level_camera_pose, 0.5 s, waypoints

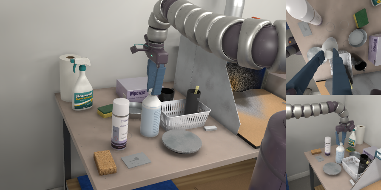R 79 497 1159, 0 100 0, -39 0 92, 34. Camera 710, 4 41 91, 100 -9 0
R520624540500600500461500592034

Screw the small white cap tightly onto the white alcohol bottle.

R520625540500600500464500593024
